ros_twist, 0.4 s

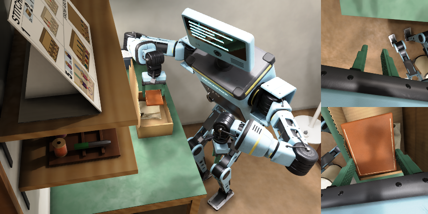R 367 -228 124, 5 6 -100, 87 -50 2, 85. L 411 245 113, 0 0 -100, -60 -80 0, 30. Base. Camera 1229 753 1255, -50 -53 -68, -76 65 5

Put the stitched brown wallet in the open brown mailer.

right_twist: {linear: {x: -0.010, y: -0.024, z: -0.107}, angular: {x: -0.05, y: 0.04, z: -0.02}}
right_gripper: {position: 0.074}
left_twist: {linear: {x: 0.000, y: 0.000, z: 0.000}, angular: {x: 0.00, y: 0.00, z: 0.00}}
left_gripper: {position: 0.030}
cmd_vel: {linear: {x: 0.000, y: 0.000}, angular: {z: 0.000}}
